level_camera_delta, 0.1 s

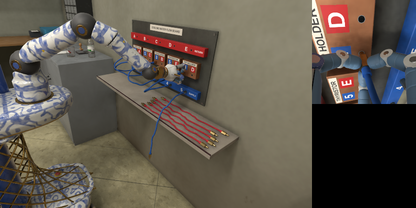R 160 319 1009, 71 21 67, -48 85 24, 11, tips 0 -13 131, 12 7 131, -12 7 131. Base. Camera 1314, 2 46 89, 100 -4 0

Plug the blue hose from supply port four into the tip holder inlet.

R503501503500500500501t500519484i472484468m529487470 B500500500
